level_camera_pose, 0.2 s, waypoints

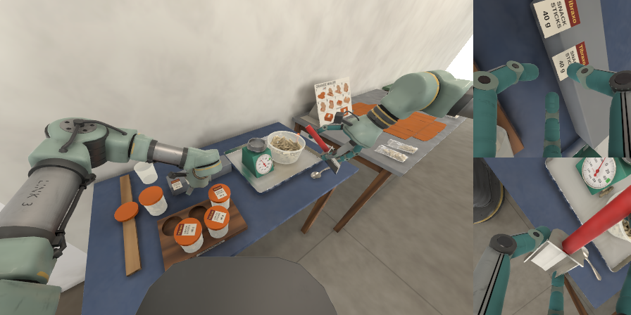R 289 323 393, -43 88 18, 50 7 86, 89, tips 0 -11 147, 68 41 144, -54 42 145. L -181 507 436, -39 83 39, -59 -55 59, 36, tips 0 27 145, 22 -13 144, -22 -13 144. Base. Head 0 40. Camera 1369, 0 65 76, 100 0 0
R572581348457588518550507586089t500500500i500500500m500500500 L455627359461583539441445559036t500500500i500500500m500500500 B500500500 E500500

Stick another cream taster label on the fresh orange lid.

R572581348457588518550507586075t500522486i498490502m505479502 L456629360461583539441444559044t500502501i504498502m496497502
